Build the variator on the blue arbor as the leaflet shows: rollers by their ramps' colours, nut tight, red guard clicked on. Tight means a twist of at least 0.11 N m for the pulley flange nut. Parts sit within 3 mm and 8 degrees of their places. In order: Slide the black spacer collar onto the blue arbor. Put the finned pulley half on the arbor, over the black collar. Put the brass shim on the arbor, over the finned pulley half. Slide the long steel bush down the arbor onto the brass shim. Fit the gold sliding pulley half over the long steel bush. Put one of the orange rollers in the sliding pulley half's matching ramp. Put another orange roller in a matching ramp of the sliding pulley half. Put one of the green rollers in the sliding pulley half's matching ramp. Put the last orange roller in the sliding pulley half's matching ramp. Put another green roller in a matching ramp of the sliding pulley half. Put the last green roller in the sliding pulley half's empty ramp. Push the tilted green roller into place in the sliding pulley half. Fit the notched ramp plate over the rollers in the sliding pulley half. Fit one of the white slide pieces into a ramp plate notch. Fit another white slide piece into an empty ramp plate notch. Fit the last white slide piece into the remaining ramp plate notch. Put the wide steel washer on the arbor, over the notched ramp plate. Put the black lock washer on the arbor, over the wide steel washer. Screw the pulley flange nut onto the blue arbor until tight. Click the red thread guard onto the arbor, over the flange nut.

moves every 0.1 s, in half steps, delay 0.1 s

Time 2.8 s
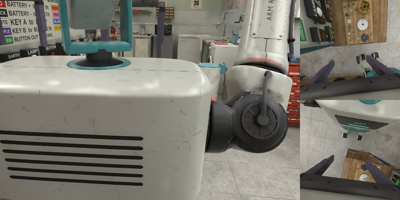C522 R486528396500600500400500508128e553475366 L396523428500600500600500492128e370484363

hold
R500494500 L500494500
R500480500e500482500 L500480500e500482500
R500464500e500464500 L500464500e500464500
R500454498e500456500 L500454500e502456500
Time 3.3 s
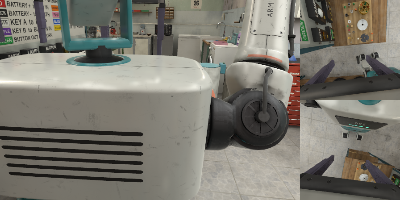C522 R486524396500600500400500508128e553474366 L396520428500600500600500492128e370482364

R500456500e500458500 L500456500e502458500
R500464500e500460500 L500464500e498460500
R500480500e502472502 L500480500e496474499
Re502488502
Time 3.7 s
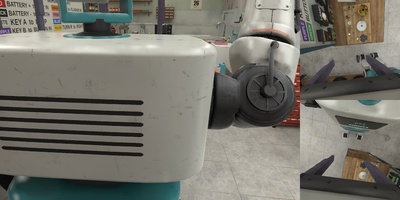C522 R486516396500600500400500508128e553465366 L396511428500600500600500492128e370473364

hold
hold
hold
hold
B500500498
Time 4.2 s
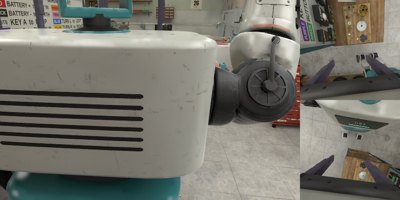C522 R486515396500600500400500508128e554463367 L396511428500600500600500492128e370472363

B500500491
B500500482
B500500473
L502500502 B500500465
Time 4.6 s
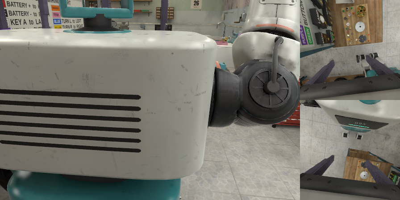C522 R489515396500600500401500511128e555463364 L400511431500600500599500489128e371472366

B500500457
B500500449
R502500500 L502500500 B500500442
B500500436
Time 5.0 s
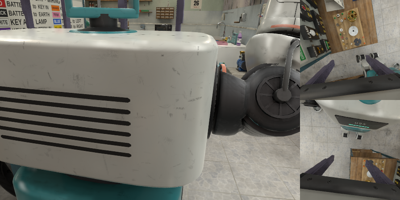C522 R499515393500600500403500525128e560463354 L416511440500600500597500475128e378472379

L502500500 B500500432
B500500427
B500500424
B500500421
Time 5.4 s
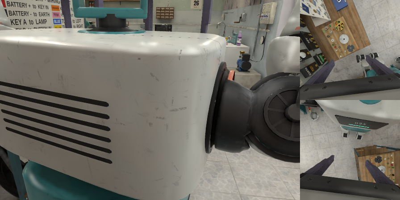C522 R514515386500600500411500545128e565463335 L444511450500600500589500455128e392471398

B499500420
B499500419
B500500420
B500500422
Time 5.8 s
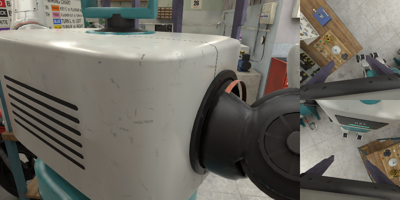C522 R529515374500600500425500566128e566463313 L476511453500600500575500434128e413471416

L502500502 B500500424
B500500427
B500500432
L498500500 B500500438
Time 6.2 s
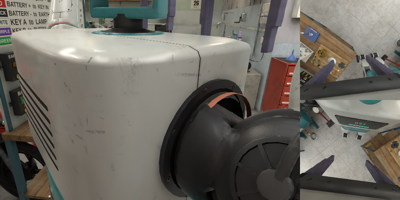C522 R540515360500600500442500581128e561463292 L507511450500600500558500419128e438471428

B500500444
B500500450
B500500457
L498500500 B500500466
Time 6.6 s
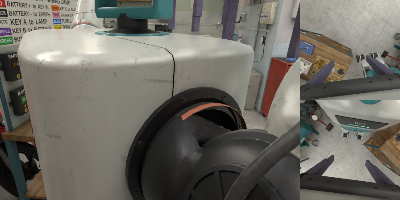C522 R546515349500600500456500590128e555463277 L528511443500600500544500410128e457471432

B500500475
B500500483
R498500502 L498500502 B500500491
B505500494
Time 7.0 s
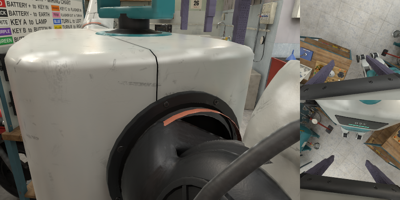C522 R547515344500600500462500593128e551463271 L536511439500600500538500407128e466471434

B517500489
B533499479
L508504500 B546499470
B553498464
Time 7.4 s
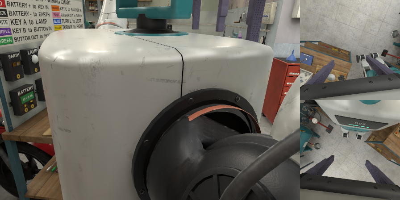C522 R557515344501600500467500594128e556463271 L550511439501600500533500406128e477472437

L504500499 B556498462
R500500498 B553498463
B546499468
B535499476
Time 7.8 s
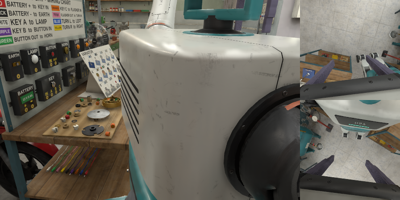C522 R583516343500600500478500597128e572463269 L586511438500600500522500403128e512471443

L494498499 B521500486
L492498500 B507500496
B502500504
B504500511
